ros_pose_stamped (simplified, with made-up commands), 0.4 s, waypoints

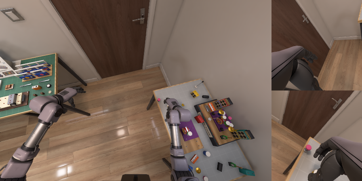R 401 -252 883, 0 0 -100, 99 17 0, 43, tips 14 18 125, 23 75 126, 5 76 125, -11 40 66, -27 38 59. L 419 392 1031, 0 0 -100, -93 37 0, 96, tips 15 12 123, 26 -105 124, 5 -106 125, -16 -106 122, -40 -102 103. Base. Head 0 69. Camera 216 0 1707, 36 0 -93, 0 -100 0
right_pose: {position: {x: 0.4010, y: -0.2521, z: 0.8833}, orientation: {x: -0.643, y: -0.766, z: 0.003, w: 0.000}}
right_gripper: {position: 0.0426}
right_thumb: {thumb_x: 0.0145, thumb_y: 0.0180, thumb_z: 0.1246}
right_index: {index_x: 0.0230, index_y: 0.0753, index_z: 0.1258}
right_middle: {middle_x: 0.0050, middle_y: 0.0757, middle_z: 0.1252}
right_ring: {ring_x: -0.0113, ring_y: 0.0401, ring_z: 0.0657}
right_little: {little_x: -0.0271, little_y: 0.0377, little_z: 0.0593}
left_pose: {position: {x: 0.4194, y: 0.3924, z: 1.0306}, orientation: {x: -0.559, y: 0.829, z: 0.001, w: 0.000}}
left_gripper: {position: 0.0960}
left_thumb: {thumb_x: 0.0151, thumb_y: 0.0120, thumb_z: 0.1231}
left_index: {index_x: 0.0259, index_y: -0.1055, index_z: 0.1244}
left_middle: {middle_x: 0.0050, middle_y: -0.1062, middle_z: 0.1253}
left_ring: {ring_x: -0.0161, ring_y: -0.1063, ring_z: 0.1217}
left_little: {little_x: -0.0397, little_y: -0.1021, little_z: 0.1032}
base: {forward: 0.0000, left: 0.0000, turn_left: 0.000}
head: {pan: 0.002, tilt: 1.200}

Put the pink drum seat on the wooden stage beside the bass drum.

right_pose: {position: {x: 0.4702, y: -0.2044, z: 0.8673}, orientation: {x: -0.533, y: -0.846, z: 0.000, w: 0.001}}
right_gripper: {position: 0.0429}
right_thumb: {thumb_x: 0.0145, thumb_y: 0.0181, thumb_z: 0.1246}
right_index: {index_x: 0.0232, index_y: 0.0760, index_z: 0.1256}
right_middle: {middle_x: 0.0050, middle_y: 0.0758, middle_z: 0.1252}
right_ring: {ring_x: -0.0115, ring_y: 0.0399, ring_z: 0.0656}
right_little: {little_x: -0.0271, little_y: 0.0375, little_z: 0.0591}
left_pose: {position: {x: 0.4194, y: 0.3924, z: 1.0307}, orientation: {x: -0.559, y: 0.829, z: 0.001, w: 0.000}}
left_thumb: {thumb_x: 0.0150, thumb_y: 0.0119, thumb_z: 0.1231}
left_index: {index_x: 0.0259, index_y: -0.1054, index_z: 0.1244}
